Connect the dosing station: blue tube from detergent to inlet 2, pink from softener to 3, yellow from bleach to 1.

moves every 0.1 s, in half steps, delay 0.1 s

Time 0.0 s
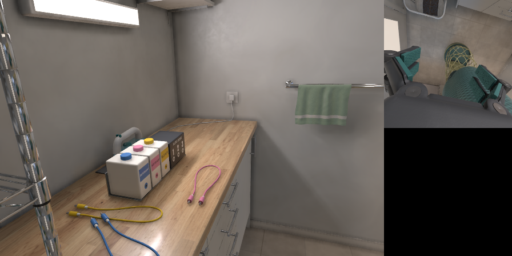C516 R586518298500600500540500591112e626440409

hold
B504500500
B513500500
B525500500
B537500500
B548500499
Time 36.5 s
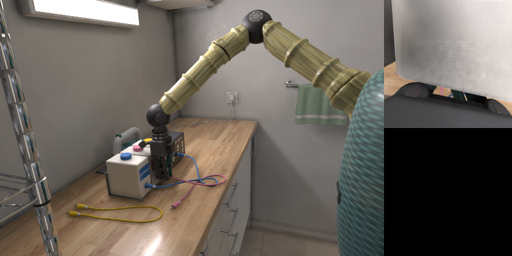C516 R472607470501600500534500594014e563477497

R501498497
hold
hold
R501498497498500501516
hold
hold
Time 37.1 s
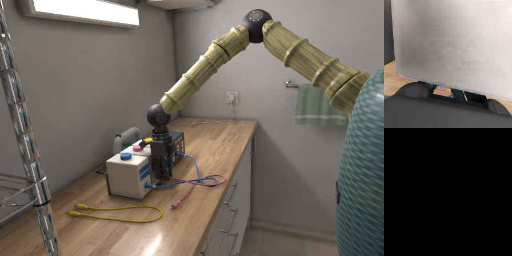C516 R472607470501600499534500594014e563477497

hold
hold
hold
hold
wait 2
R504484499
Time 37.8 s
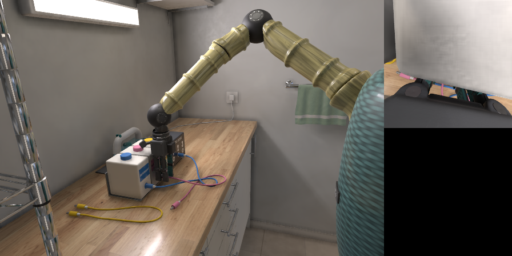C516 R472607470500600499534501594031e563477497

R511466496502498499500e522484503
R532458482500488500500
R547460466500474500500
R543472455500452500500
R531488444500432500500e514502514
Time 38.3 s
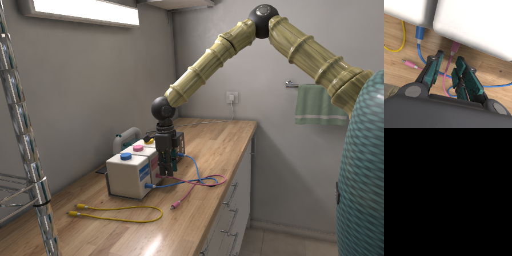C516 R479598465500600500521500598031e571471499

R520498442500420500500e500518519
R516500443500418500500e495522517
R516502443499418498500e490524514
R515504442499420498500e487524511
R512514445500422500500e482526509
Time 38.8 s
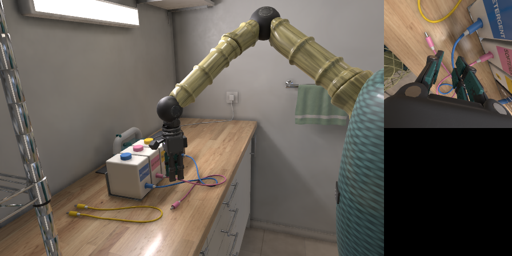C516 R484598450500600500449500586031e570476502

R511524452500428500500e477530506
R509538465500450500500e476530504
R503542480498472501500
R503532490
R501516497
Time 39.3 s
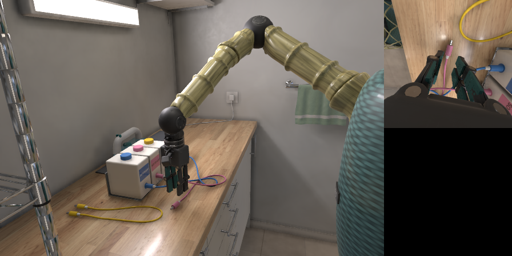C516 R486606441500600500415500553031e564483503

R502504499500500500500
hold
hold
hold
hold
R500518500500498500500
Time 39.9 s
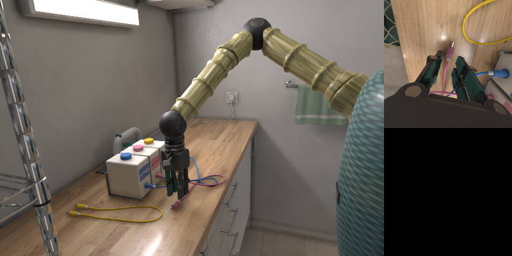C516 R487607440500600500415500553031e564483503

R500536500
R500546500500498500500
R500540500e483520500
R500522500e490514501
Re496504501
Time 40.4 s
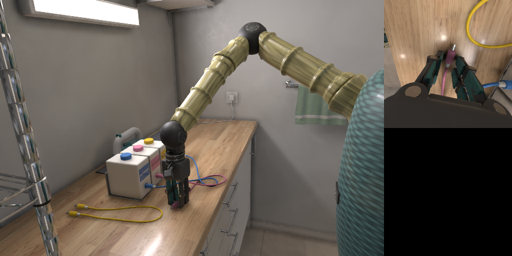C516 R487616441500600500415500552031e560487503

R500500500
R501500497
R501500497500500500470
R500498500
hold
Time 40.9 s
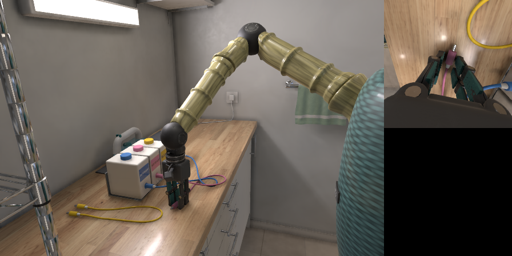C516 R487616441500600500415500552015e560487503

hold
hold
hold
R500480500
R500456500
R498424507500506500500e536468506
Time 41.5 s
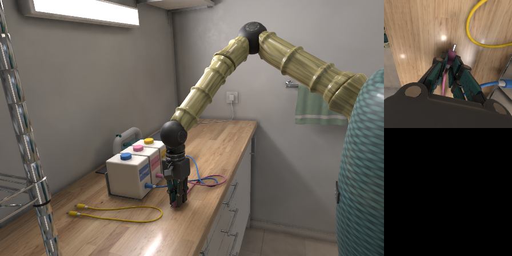C516 R487612441500600500415500552014e562485503

R497406520500514500500e549464512
R490404544500528500500e556462514
R487414566500544500500e556466514
R490428584500554500500e557472518
R499442594500558500500e558476520
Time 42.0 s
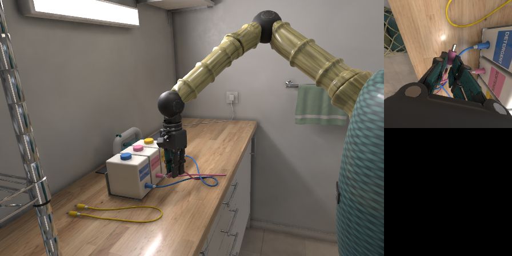C516 R484589454499600499435500576014e577476507

R511458598502558499500e560480521
R523472602502556499500
R533488605502554499500
R541500609500552500500e565496528
R545514609502548499500e563508533
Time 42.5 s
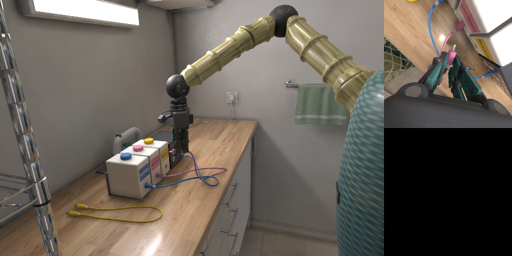C516 R491583482499600499481501598014e595472514

R544522607502542499500e558512532
R542532606502538499500e549516529
R539538605502536499500e544520529
R535546604502534499500e535524528
R528550604502532499500e526528527
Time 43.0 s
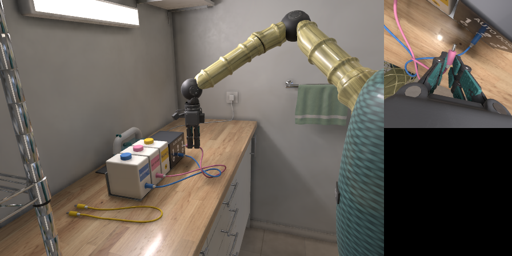C516 R502592511498600500517501599014e608478523

R514556601502528499500e509532525
R500558589502522499500e490534519
R480550562503514501500e472530510
R468536535503506501500
R474518511
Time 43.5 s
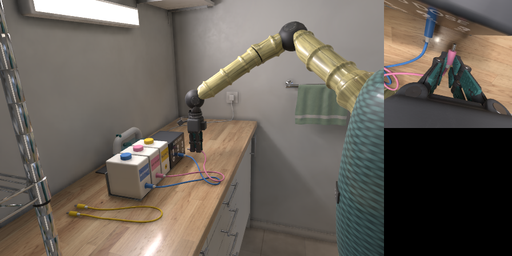C516 R501606531499600500534500594014e604487528

R487504500
hold
hold
hold
R497500499
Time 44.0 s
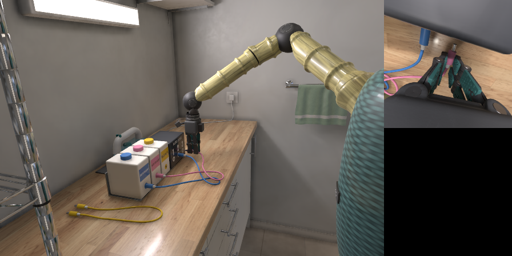C516 R500607532498600501534500594014e603487527

hold
R495498498
R489498498501500502500
R484498502
R482500504
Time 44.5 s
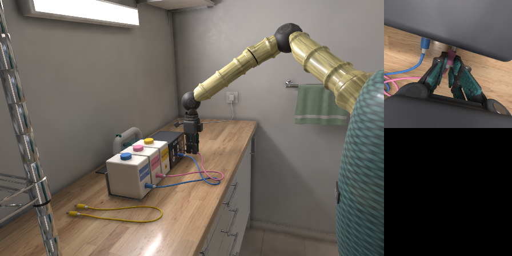C516 R497607532498600501534500594014e601487527

R488500502
R492498501
hold
hold
R491498503
R483498506
